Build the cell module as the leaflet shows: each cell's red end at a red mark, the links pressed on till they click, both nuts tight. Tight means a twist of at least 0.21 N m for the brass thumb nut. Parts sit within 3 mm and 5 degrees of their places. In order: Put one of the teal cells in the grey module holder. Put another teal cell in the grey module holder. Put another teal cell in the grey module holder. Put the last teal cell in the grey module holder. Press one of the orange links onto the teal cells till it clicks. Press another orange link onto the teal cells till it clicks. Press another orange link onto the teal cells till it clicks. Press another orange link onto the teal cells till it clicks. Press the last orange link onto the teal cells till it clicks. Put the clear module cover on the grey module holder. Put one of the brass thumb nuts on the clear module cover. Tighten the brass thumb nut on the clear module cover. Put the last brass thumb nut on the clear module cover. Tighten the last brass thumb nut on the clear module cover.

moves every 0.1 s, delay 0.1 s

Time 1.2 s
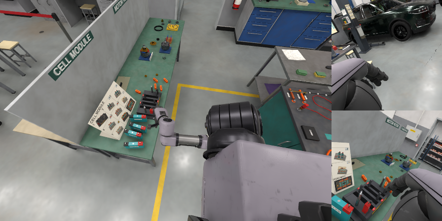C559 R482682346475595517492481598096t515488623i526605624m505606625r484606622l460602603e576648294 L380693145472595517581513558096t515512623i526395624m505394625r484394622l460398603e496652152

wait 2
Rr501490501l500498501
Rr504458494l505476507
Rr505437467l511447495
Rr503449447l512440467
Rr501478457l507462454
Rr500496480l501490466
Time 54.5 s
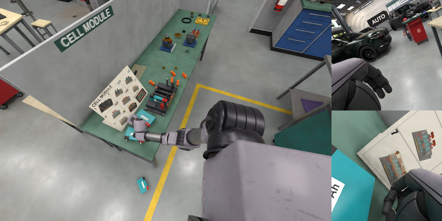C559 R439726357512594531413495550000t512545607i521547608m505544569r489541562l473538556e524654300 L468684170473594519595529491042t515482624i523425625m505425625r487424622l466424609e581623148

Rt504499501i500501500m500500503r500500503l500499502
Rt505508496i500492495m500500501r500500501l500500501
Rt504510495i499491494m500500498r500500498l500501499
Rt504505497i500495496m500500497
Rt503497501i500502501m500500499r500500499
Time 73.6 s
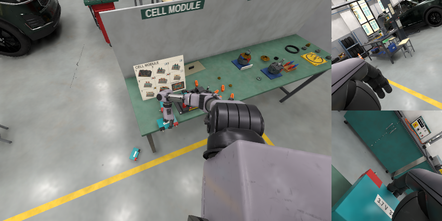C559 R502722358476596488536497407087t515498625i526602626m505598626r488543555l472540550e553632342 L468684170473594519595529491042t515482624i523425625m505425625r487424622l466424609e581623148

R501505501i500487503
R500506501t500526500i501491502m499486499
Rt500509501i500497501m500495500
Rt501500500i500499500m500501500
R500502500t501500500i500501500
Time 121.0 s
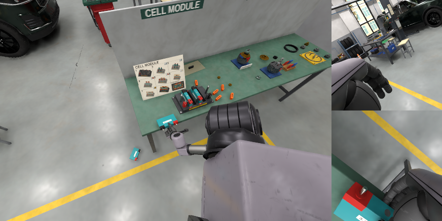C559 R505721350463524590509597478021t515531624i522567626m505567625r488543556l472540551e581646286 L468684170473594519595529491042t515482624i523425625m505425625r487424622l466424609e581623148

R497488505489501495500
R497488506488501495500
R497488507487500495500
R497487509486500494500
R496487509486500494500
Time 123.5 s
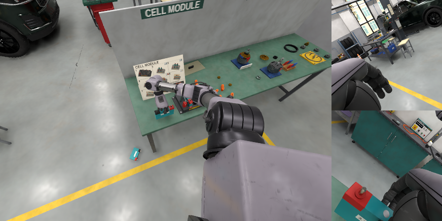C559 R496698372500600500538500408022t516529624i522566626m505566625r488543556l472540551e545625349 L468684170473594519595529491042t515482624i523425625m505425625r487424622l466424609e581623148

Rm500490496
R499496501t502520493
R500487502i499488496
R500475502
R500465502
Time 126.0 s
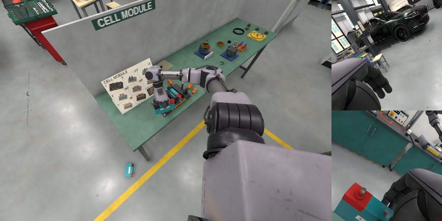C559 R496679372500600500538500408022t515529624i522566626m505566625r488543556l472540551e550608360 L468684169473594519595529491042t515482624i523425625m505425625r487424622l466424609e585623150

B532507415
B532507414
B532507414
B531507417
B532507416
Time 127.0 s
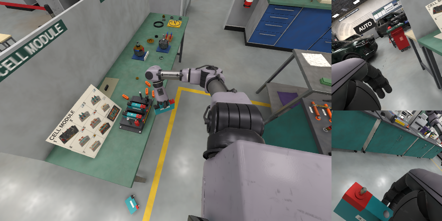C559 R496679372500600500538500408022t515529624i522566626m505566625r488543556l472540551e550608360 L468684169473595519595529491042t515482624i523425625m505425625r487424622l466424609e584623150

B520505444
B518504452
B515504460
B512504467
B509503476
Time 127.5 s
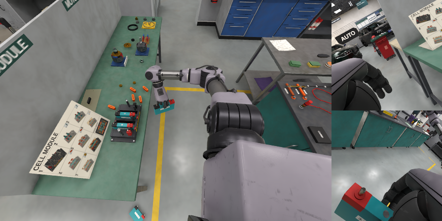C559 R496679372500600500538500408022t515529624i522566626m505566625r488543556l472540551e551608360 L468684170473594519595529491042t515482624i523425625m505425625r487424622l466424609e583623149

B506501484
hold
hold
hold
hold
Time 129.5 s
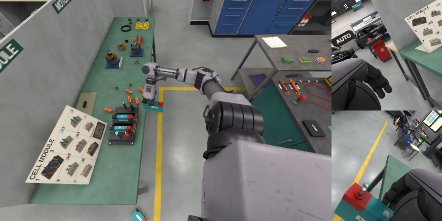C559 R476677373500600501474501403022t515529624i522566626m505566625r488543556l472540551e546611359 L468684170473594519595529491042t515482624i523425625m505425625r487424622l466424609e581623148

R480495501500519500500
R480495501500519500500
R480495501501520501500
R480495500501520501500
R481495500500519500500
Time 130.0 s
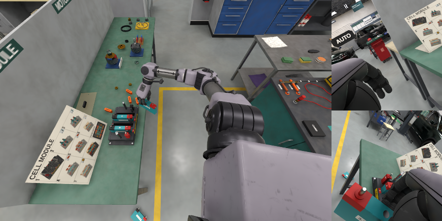C559 R465676374500600501442501419022t515529624i522566626m505566625r488543556l472540551e546611358 L468684170473594519595529491042t515482624i523425625m505425625r487424622l466424609e581623148

R481495499500519500500
R481495499501519501500
R482495499501519501500
R482495499501519500500
R482495498501519500500
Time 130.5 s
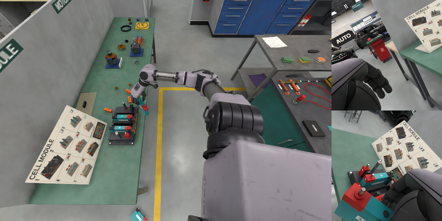C559 R455675373501600501417502444022t515529624i522566626m505566625r488543556l472540551e547613357 L468684170473594519595529491042t515482624i523425625m505425625r487424622l466424609e581623148

R483495497501520501500
R484495497500520501500
R484495497500519500500
R483495497501519500500
R484495496501519500500
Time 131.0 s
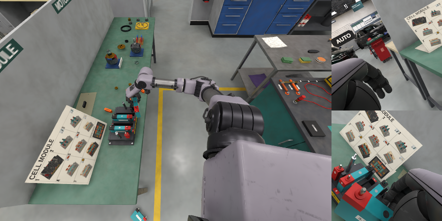C559 R447673371502600501403502477022t515529624i522566626m505566625r488543556l472540551e546620353 L468684170473594519595529491042t515482624i523425625m505425625r487424622l466424609e581623148

R485495495501520500500
R485495495501519500500
R486495495500519500500
R486495495500519500500
R486495494501520500500
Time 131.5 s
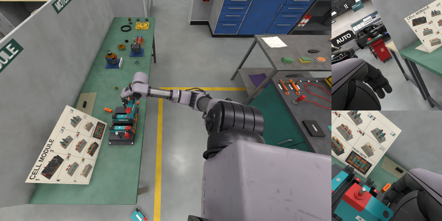C559 R439672369503600501401503513022t515529624i522566626m505566625r488543556l472540551e541631344 L468684170473594519595529491042t515482624i523425625m505425625r487424622l466424609e581623148

R487495493501519500500
R488495493501519500500
R488495493501519499500
R487495492500519499500
R488495492500519500500
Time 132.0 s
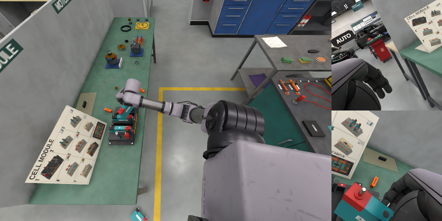C559 R433671365503600500412503547022t515529624i522566626m505566625r488543556l472540551e530642331 L468684170473595519595529491042t515482624i523425625m505425625r487424622l466424609e581623148

R489495492501519500500
R489495492501519499500
R488495491500520499500
R489495491500520499500
R490495491500519499500
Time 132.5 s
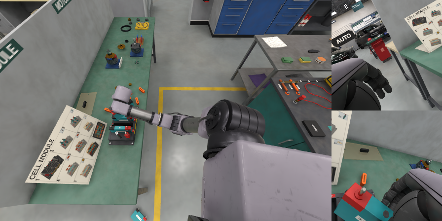C559 R427670360503600499434503575022t515529624i522566626m505566625r488543556l472540551e516647317 L468684170473594519595529491042t515482624i523425625m505425625r487424622l466424609e581623148

R490495491500519499500
R490495491501519500500
R490495491501519500500
R491496490500519499500
R490497490500519499500
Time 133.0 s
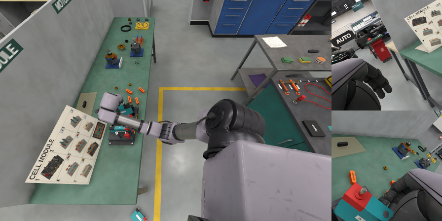C559 R422669355503600498464503593022t515529624i522566626m505566625r488543556l472540551e503646305 L468684169473594519595529491042t515482624i523425625m505425625r487424622l466424609e581623148

R490501490500519500500
R491511491500518500500
R493519492500516499500
R496523494500511499500
R497520498500506500500
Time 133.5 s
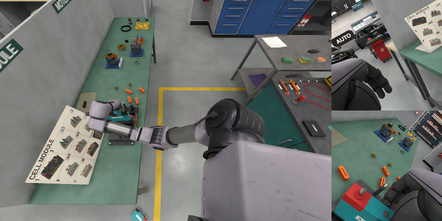C559 R418675350503600496495504600022t515529624i522566626m505566625r488543556l472540551e493642298 L468684170473594519595529491042t515482624i523425625m505425625r487424622l466424609e581623148

R499511500
R499502501
hold
hold
hold
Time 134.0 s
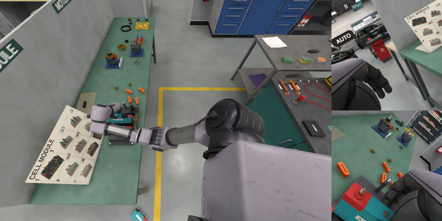C559 R418680350503600496498504600022t515529624i522566626m505566625r488543556l472540551e492642296 L468684170473594519595529491042t515482624i523425625m505425625r487424622l466424609e581623148

hold
hold
R499496501
hold
hold
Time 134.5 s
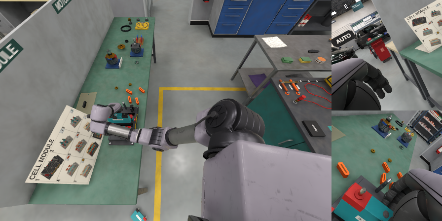C559 R418680350503600496498504600022t515529624i522566626m505566625r488543556l472540551e492642296 L468684170473594519595529491042t515482624i523425625m505425625r487424622l466424609e581623148

R499497500
hold
R499503500
R498512500501500499500
R498520500501500498500
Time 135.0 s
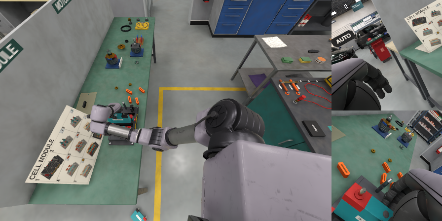C559 R418681350503600496498504600022t515529624i522566626m505566625r488543556l472540551e492642296 L468684170473594519595529491042t515482624i523425625m505425625r487424622l466424609e581623148

R498521500501500498500
R498519501
R498516501501500499500i499488497
R499511501
R499504500
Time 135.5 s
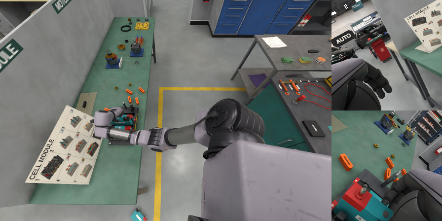C559 R417693350507600498498502600022t515529624i522566626m505566625r488543556l472540551e491641296 L468684170473594519595529491042t515482624i523425625m505425625r487424622l466424609e581623148

hold
Rt502522493m500490496
Rt502521493i499489497
R499498501
R499500501t502520493
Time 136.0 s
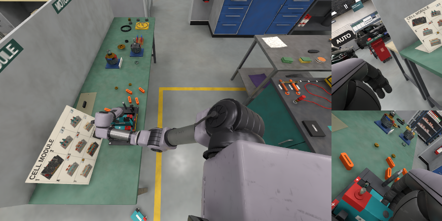C559 R417694349506600498498502600022t515529624i522566626m505566625r488543556l472540551e491641295 L468684170473594519595529491042t515482624i523425625m505425625r487424622l466424609e581623148

R499503502
R499504502
R498504501
R496501500
R497501500499501501500
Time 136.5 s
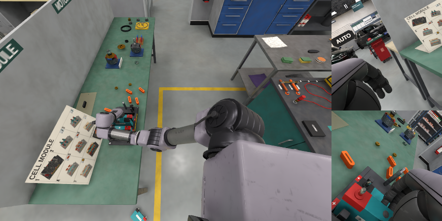C559 R417697350506600498498502600022t515529624i522566626m505566625r488543556l472540551e490641296 L468684170473594519595529491042t515482624i523425625m505425625r487424622l466424609e581623148

R501503501500501503500
R504505501500500504500
R504507500500499503500
R501504501500500502500
R499501501
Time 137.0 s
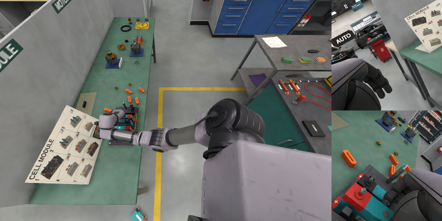C559 R418700350502600497498503600022t515529624i522566626m505566625r488543556l472540551e493642296 L468684170473594519595529491042t515482624i523425625m505425625r487424622l466424609e581623148

hold
hold
hold
R500499501
R499502501
R500503501
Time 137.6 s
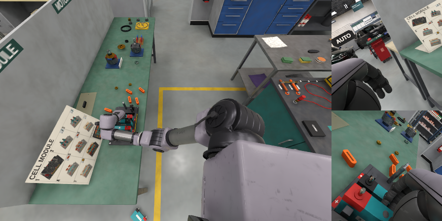C559 R418701350501600497499503600022t515529624i522566626m505566625r488543556l472540551e493643296 L468684170473594519595529491042t515482624i523425625m505425625r487424622l466424609e581623148

R499502500
R499500500
R499502501t501516495i500492498m500493497
Rt500505499i500497499m500497499
Rt500499500i500501500m500501500
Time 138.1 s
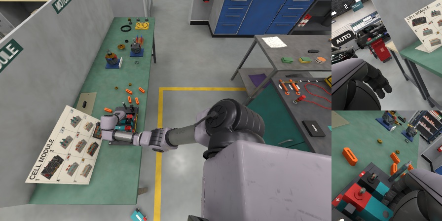C559 R417704350501600498499502600022t515529624i522566626m505565625r488543556l472540551e492642296 L468684170473594519595529491042t515482624i523425625m505425625r487424622l466424609e581623148

hold
Ri500501500
Rt501500500i500502500m500502500
hold
Rt500499500m500501500
Rm500499500
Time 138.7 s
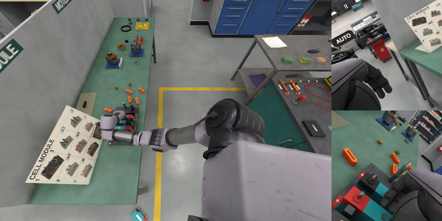C559 R417703350501600498499503600027t515526625i522569626m505568625r488543556l472540551e492642296 L468684170473594519595529491042t515482624i523425625m505425625r487424622l466424609e581623148

Rt500500499
hold
R501501499
Rm500501500
R501501499
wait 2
Rt500499501i500502500m500502501
R500499500m500503501
hold
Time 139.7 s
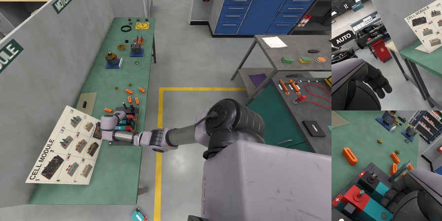C559 R418704350501600498499502600028t515526624i522569626m505567625r488543556l472540551e493643295 L468684170473594519595529491042t515482624i523425625m505425625r487424622l466424609e581623148

hold
R500499500m500502500
R500497500
R502488499501498502500
R505479497502496504500t500499500i500501500r500499503l500499503
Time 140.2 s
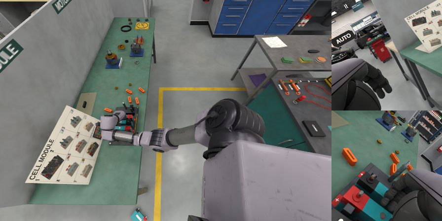C559 R418702349501600498498502600031t515525625i523571626m505570625r488543556l472540551e493643295 L468684170473594519595529491042t515482624i523425625m505425625r487424622l466424609e581623148

R510478493505493507500i500500499r500497506l501498505
R514482491507490510500r500498508l501498505
R518489489508488512500t500499500r500499506l500499505
R519493488509487512500t500498500m500501500r500500504
R519497488510487511500l500500503
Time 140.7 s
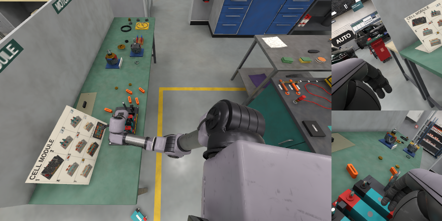C559 R423693346485599507483490598032t515524625i523571625m505570625r489540564l473537557e510651291 L468684170473594519595529491042t515482624i523425625m505425625r487424622l466424609e581623148

R519500488510487511500i500501501r500500502
R519502488511486510500t500499500m500501500
R520503487511485509500i500501500
R521503486510484505500t500498500i500501500m500502500
R523503486508483502500t500499500m500500499
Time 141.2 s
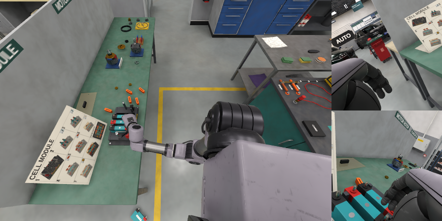C559 R433693340465592519463468587035t515522625i523572626m505572626r489540566l473537560e534657284 L468684170473594519595529491042t515482624i523425625m505425625r487424622l466424609e581623148

R523502485507482499500t500498500i500502500m500502500
R524502485507482496500t500499500i500501500m500501500
R523502485506482496500t500498500i500502500m500503501
R524502485506482496500t500499500i500501500m500501500
R524502485506482495500t500497500i500503500m500502500
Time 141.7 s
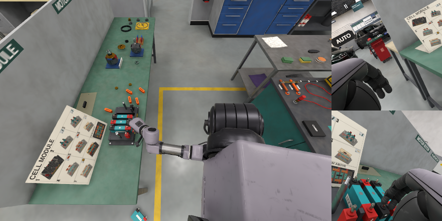C559 R445694332463591519436460566039t515520625i523574626m505574626r489540566l473537560e554656283 L468684170473594519595529491042t515482624i523425625m505425625r487424622l466424609e581623148

R523502485506482495500t500499500i500501500m500500499
R523501485506482495500t500497500i500502500m500502500
R523501486505482495500t500499500i500500499m500501500
R521502488502483492500t500498500i500502500m500503501
R518502489499484489500i500502500m500502500
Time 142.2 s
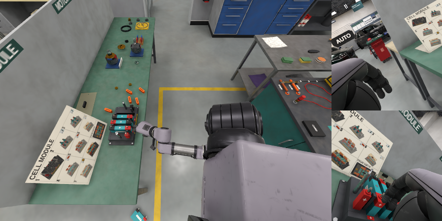C559 R458694324466592517415462537044t515517625i523576625m505576625r489540566l473537560e570651282 L468684170473594519595529491042t515482624i523425625m505425625r487424622l466424609e581623148

R516501489497485487500
R516501489496485487500
R516502490495485487500
R516503490495485487500
R514506491494486488500
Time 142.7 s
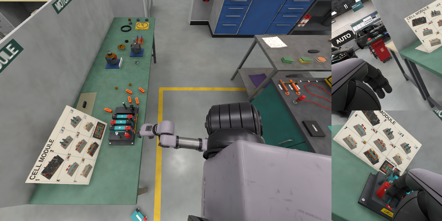C559 R467696318484599505402484513047t515516625i523578626m505578625r489540566l473537560e576648290 L468684170473594519595529491042t515482624i523425625m505425625r487424622l466424609e581623148

R513510492493487489500
R510513494494490491500
R507514497497494494500
R503510498498497497500
hold
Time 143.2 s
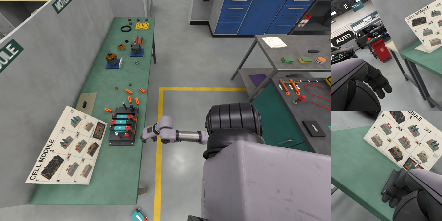C559 R473701314499600495400499496047t515516625i523578626m505578625r489540566l473537560e576647300 L468684170473594519595529491042t515482624i523425625m505425625r487424622l466424609e581623148

hold
hold
B500500501
B501503506
B503508515
B506515527
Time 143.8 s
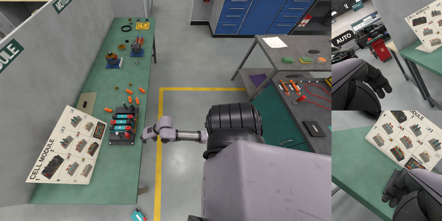C559 R473702314500600495400500495047t515516625i523578626m505578625r489540566l473537560e575647300 L468684170473594519595529491042t515482624i523425625m505425625r487424622l466424609e581623148

B506521538
B502526549
B498531558
B497536566
B498540572
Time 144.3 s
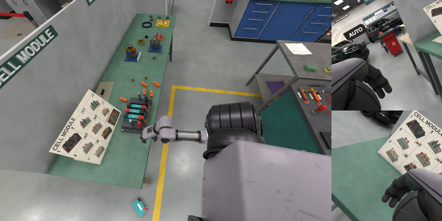C559 R473702314500600495400500495047t515516625i523578626m505578625r489540566l473537560e575647300 L468684170473594519595529491042t515482624i523425625m505425625r487424622l466424609e581623148

B500543577
B503546580
B506547582
B509546580
B511544578
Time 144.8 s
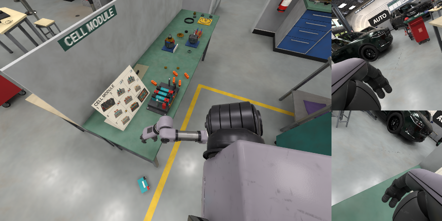C559 R473702314500600495400500495047t515516625i523578626m505578625r489540566l473537560e575647300 L468684169473594519595529491042t515482624i523425625m505425625r487424622l466424609e581623148

B513542576
B513539570
B513536563
B511531555
B509525547
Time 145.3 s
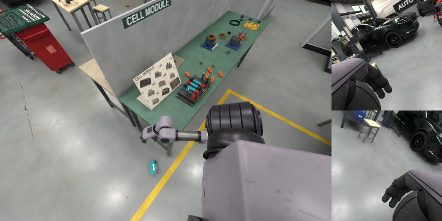C559 R473702314500600495400500495047t515516625i523578626m505578625r489540566l473537560e575647300 L468684170473594519595529491042t515482624i523425625m505425625r487424622l466424609e581623148

B507520536
B506515527
B503508514
hold
hold
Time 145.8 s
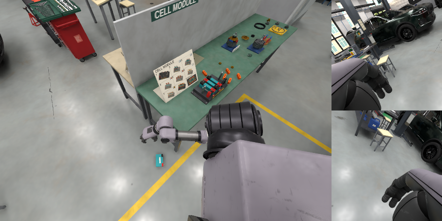C559 R473702314500600495400500495047t515516625i523578626m505578625r489540566l473537560e576647300 L468684169473594519595529491042t515482624i523425625m505425625r487424622l466424609e581623148

hold
hold
hold
hold
L500501500
R500503500 L500503500
